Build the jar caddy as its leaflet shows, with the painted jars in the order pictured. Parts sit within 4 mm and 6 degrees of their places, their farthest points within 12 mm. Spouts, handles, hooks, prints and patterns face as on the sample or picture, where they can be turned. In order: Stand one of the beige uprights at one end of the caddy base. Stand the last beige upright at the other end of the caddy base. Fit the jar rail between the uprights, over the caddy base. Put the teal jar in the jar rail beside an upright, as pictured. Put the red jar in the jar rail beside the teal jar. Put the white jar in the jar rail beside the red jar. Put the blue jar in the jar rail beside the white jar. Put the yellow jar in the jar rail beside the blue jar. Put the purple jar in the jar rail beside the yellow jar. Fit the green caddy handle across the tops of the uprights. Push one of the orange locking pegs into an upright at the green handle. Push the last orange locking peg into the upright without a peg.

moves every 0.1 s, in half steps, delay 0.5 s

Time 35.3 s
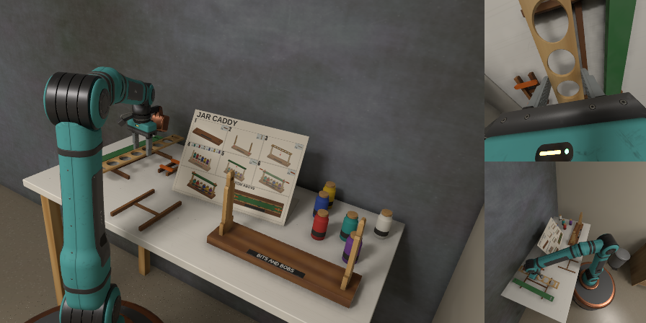C526 R420660590501600501419500558058

R561380436506524491500
R568386430506528491500
R574398423506530493500
R580406416506532493500
R584420409505532495500
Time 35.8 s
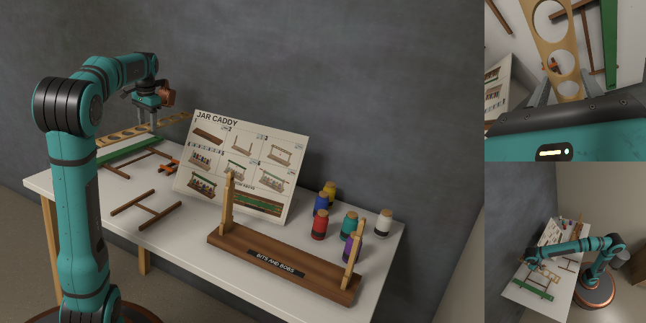C526 R429632582505600504427501568058

R589432404505534495500
R592448399504534499500
R597464396504534501500
R598478392502534500500
R598490390501534502500
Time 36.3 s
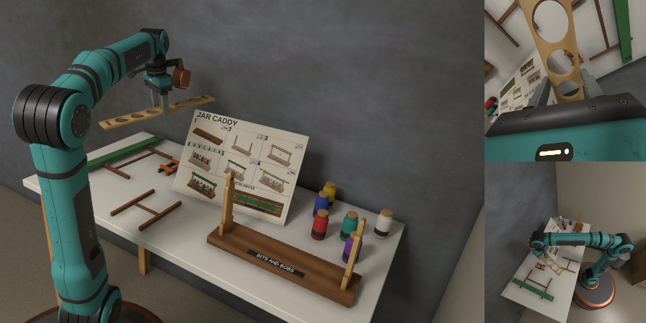C526 R442613569510599506441501581058

R598500390501532502500
R598508390501532504500
R598514390499532504500
R598518390499532506500
R598520390499532506500
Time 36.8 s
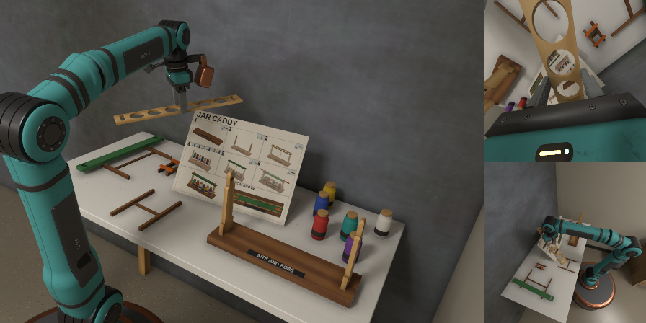C526 R464604546511599507465497594058

R596522389499532506500
R596522389497532503500
R598522390497532503500
R598520390497532503500
R598518390497532505500
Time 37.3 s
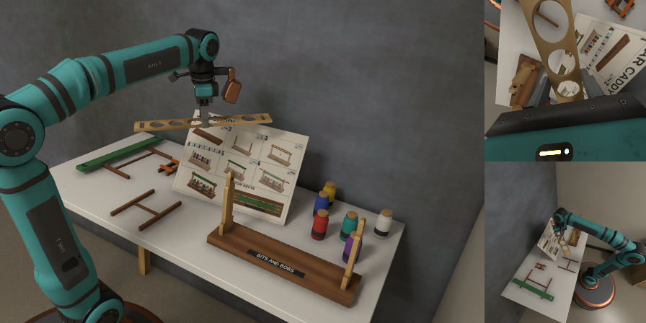C526 R485606523508600506487495599058

R598514390497532505500
R598512390497532503500
R600512390497532503500
R598512390497532503500
R600514390497532503500
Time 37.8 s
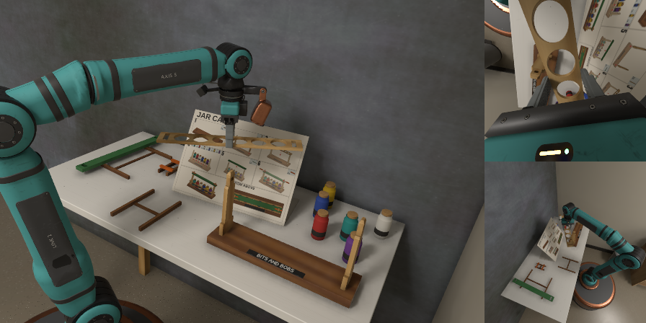C526 R503610503505600504508496600058

R598514392497532503500
R592516399498530501500
R582520409498528501500
R562522431498522501500
R542524453498514501500
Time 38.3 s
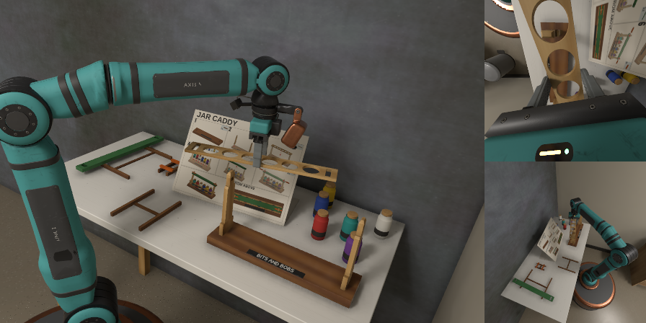C526 R526613479502600501533498594058

R523518475
hold
hold
hold
hold
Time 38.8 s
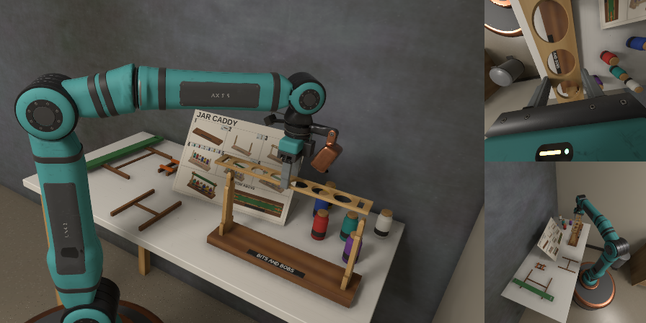C526 R541616463500600500549500587058

hold
R496498501
R493498502
hold
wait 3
R498506500502502499500
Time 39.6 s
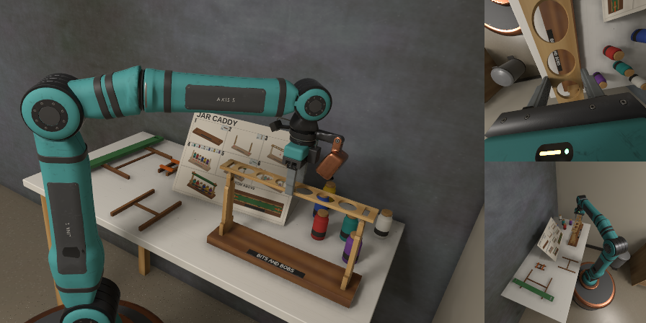C526 R544619461500600500551500586058

R498514500
R498526500
R498538501502500500500
R498552501
R496564499
R496566499
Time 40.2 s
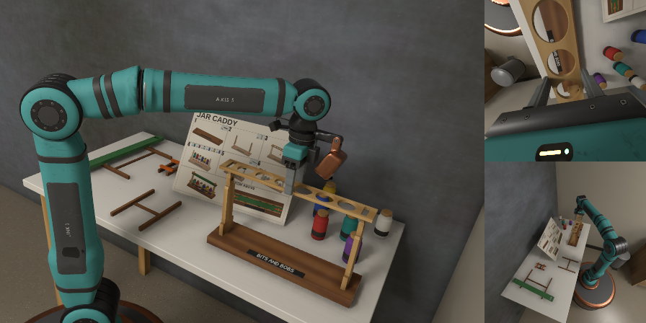C526 R543619461500600500551500586058

R496566499
R498574500
R498584500
R498594500
R496594499
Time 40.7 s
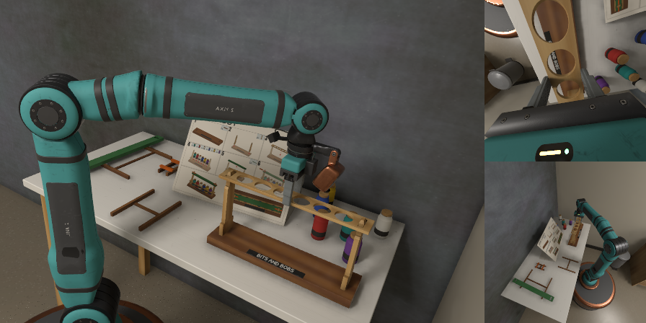C526 R543630461500600501551499586058

R496592499
R498582500
R498564500
R498544500
hold
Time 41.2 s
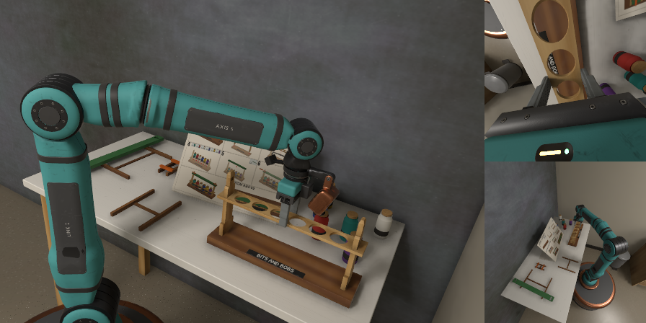C526 R543645461500600501551499586058

hold
hold
hold
R498498500500500500512
hold
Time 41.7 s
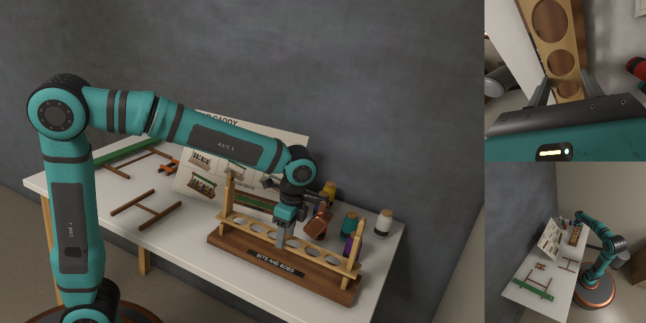C526 R543662461500600501551499586058

hold
hold
R496494499
R498480500
R500460502
R510432509502502500500
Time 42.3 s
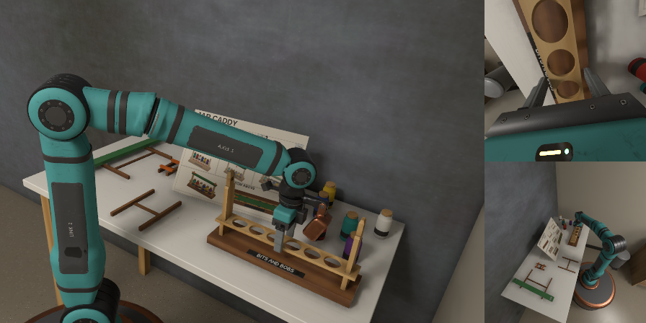C526 R543663461500600501551499586070

R527414517502504500494
R554410532505508503500
R578420545505512505500
R596438556506516508500
R604452562508518508500
R610466565508518508500
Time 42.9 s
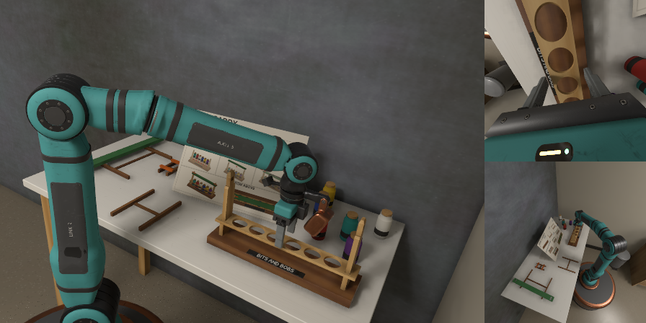C526 R544657462500600501552499586070

R611476568508518508500
R613490568508518510500
R613500568508518510500
R613512568508518510500
R608524565508516508500
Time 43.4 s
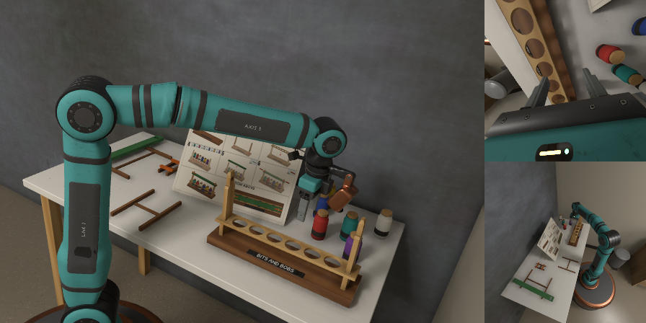C526 R560642471496600505559498581064

R595542558508514508500
R577556547507512506500
R552558533
R527548517501506502500
R509530506
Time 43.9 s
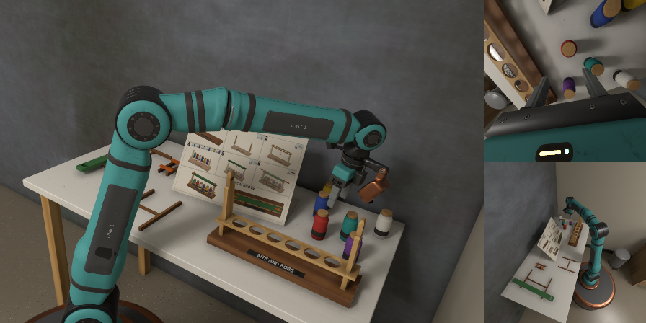C526 R586641487490599511570499572064

hold
hold
hold
hold
R498514500
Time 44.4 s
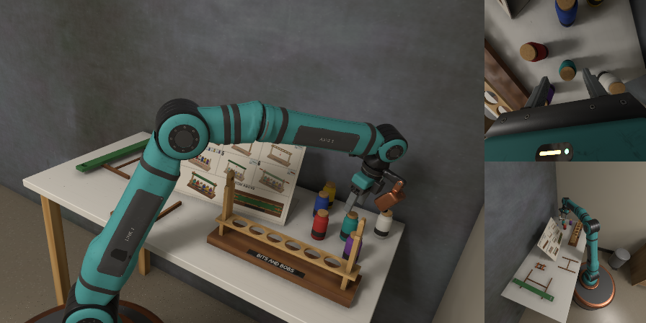C526 R599651494487598515574500567064

R498532501
R498550501
R498554501
R496548499
R496534499500500498500
R496520499
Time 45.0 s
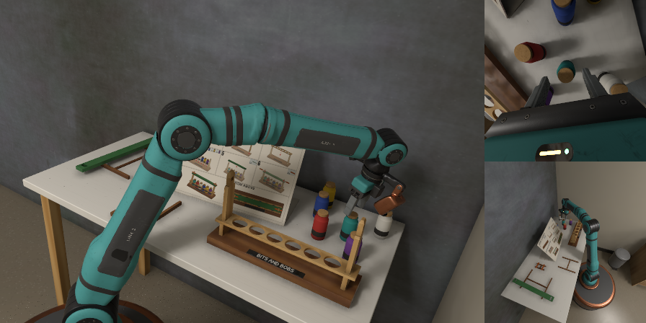C526 R599654495487598515575500566064

hold
hold
R498498500500500500460
R498496500500500500460
R498496500500500500460
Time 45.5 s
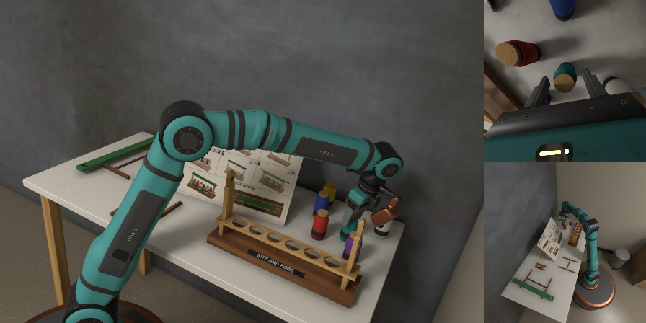C526 R599664495486598515575500566064

R498496500500500500490
R498496500500500500490
R498496500500500500490
hold
hold
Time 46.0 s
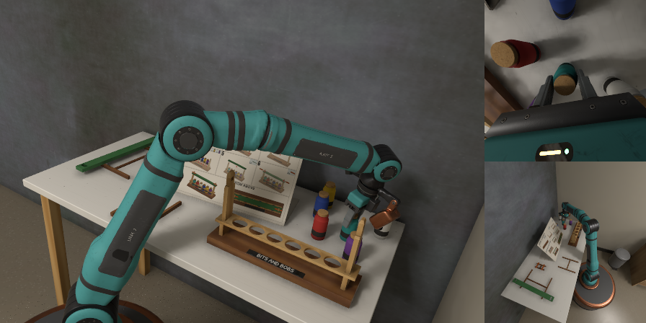C526 R599665495487598515575500566043

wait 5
R496494499
hold
hold
hold
hold
R498478500
R497456497
R490422491500500498500
R478396482500502498500
R459384472501506496500
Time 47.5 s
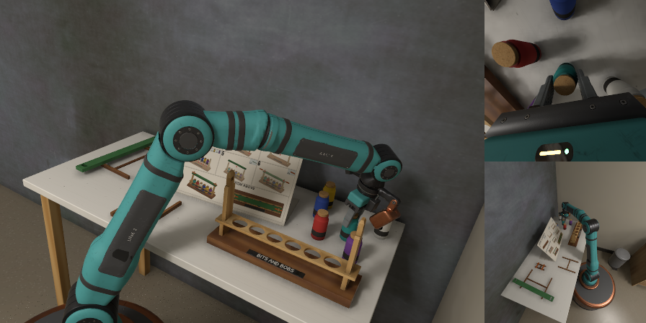C526 R599665495487598515575500566043

R441386463500508498500
R417400460499510498500
R399422459499510498500
R381448465499510498500
R369472473500510500500
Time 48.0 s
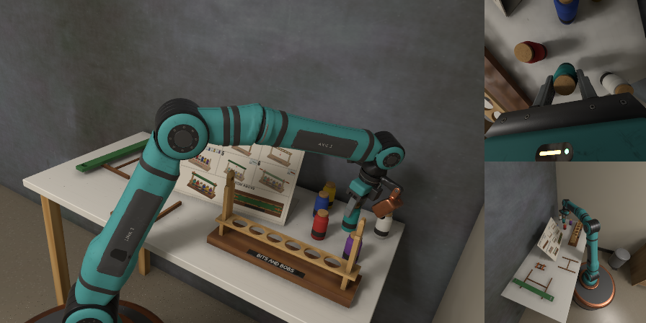C526 R597650493488598516576499565043

R363492481500508502500
R361504489500508502500
R360512493500506502500
R360514493501506502500
R360514491501508502500
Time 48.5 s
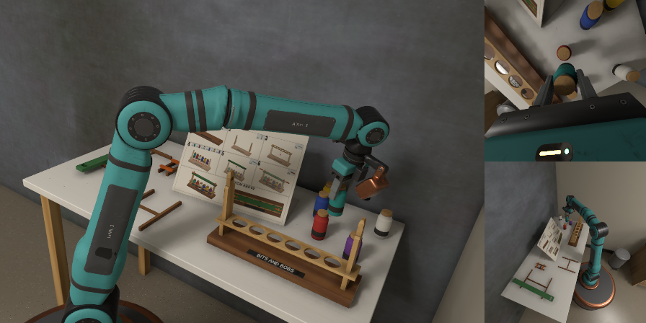C526 R579636485491598516580498560043

R360512491501508502500
R361508489500508502500
R363508490500508502500
R373508488500506502500
R387510489500506502500
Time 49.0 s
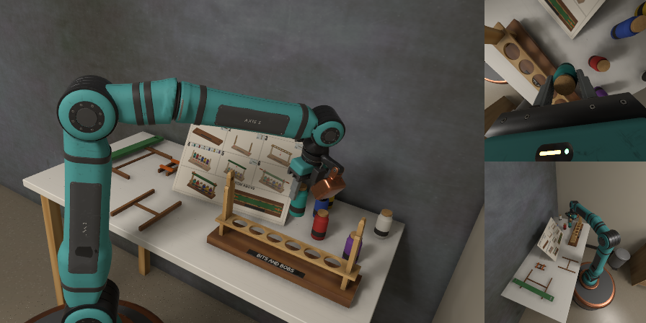C526 R550638483490598517583498556043

R416516492
R442518494500504500500
R468514494
hold
hold
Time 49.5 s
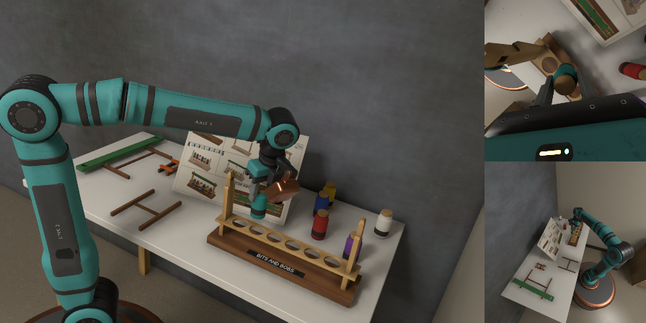C526 R522640481490598518586499551043

hold
R498498500
hold
hold
hold
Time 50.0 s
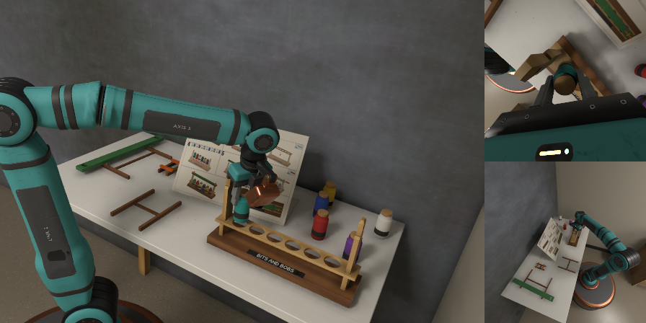C526 R513643480491598518587499549043

hold
R499500498
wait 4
R500506500
R500518502502500500500
R500532502
R498544500
R499554498
R499560498
